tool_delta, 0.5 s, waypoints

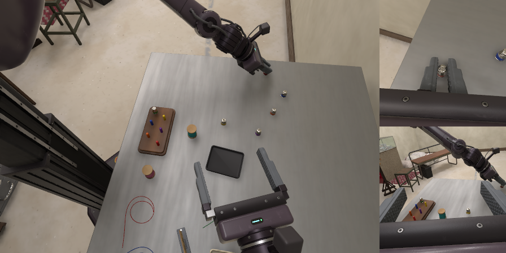R 52 395 139, -24 7 97, 97 6 23, 110. L 236 616 561, 72 69 6, 9 0 -100, 13. Base. Camera 647, -5 88 48, 100 6 0

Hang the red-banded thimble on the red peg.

R500500500500500500500 L468576363479500520497
